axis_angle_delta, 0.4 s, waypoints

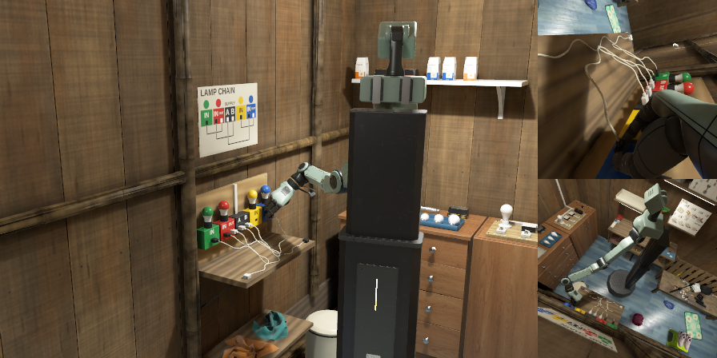R 484 586 126, 14 64 -76, -99 15 -6, 7, tips 23 38 148, 22 75 150, 8 54 76, -13 52 67. Base. Camera -1782 -186 843, 92 32 -22, 32 -95 0

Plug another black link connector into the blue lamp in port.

position: 0.2 1.0 -0.2; rotation: 0.70 0.39 -0.60 0.5; gripper: 0.0; thumb: -0.1 2.3 -0.7; index: 0.3 -2.3 -0.8; middle: 0.0 -0.1 0.0; ring: 0.0 0.0 0.0
base: 0.0 0.0 0.0
